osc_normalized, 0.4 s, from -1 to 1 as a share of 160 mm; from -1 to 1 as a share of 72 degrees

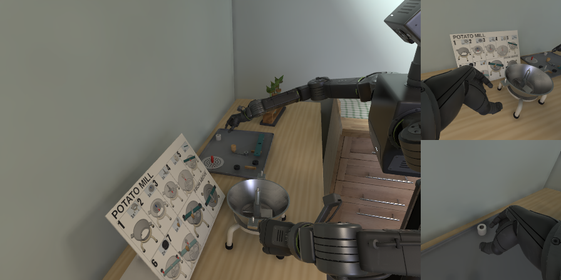R 704 -333 900, 52 36 -77, 57 -82 1, 23, tips 13 14 104, 12 64 105, 5 36 62, -8 34 55, -18 33 50. L 367 412 1036, -1 -64 -77, -100 0 0, 23, tips 13 -14 104, 13 -64 105, 5 -36 62, -8 -34 56, -17 -33 50. Base. Camera 340 841 1498, 33 -82 -47, -94 -33 -7

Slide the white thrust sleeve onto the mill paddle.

[0.096, -0.043, -0.105, 0.002, 0.003, -0.019, 0.42, 0.000, 0.000, 0.000, 0.000, 0.000, 0.000, 0.000, 0.000, 0.000, 0.000, 0.000, 0.000, 0.000, 0.000, 0.000, 0.000, -0.002, 0.001, 0.000, 0.000, 0.000, 0.43, 0.000, 0.000, 0.000, 0.000, 0.000, 0.000, 0.000, 0.000, 0.000, 0.000, 0.000, 0.000, 0.000, 0.000, 0.000, 0.000, 0.000, 0.000]
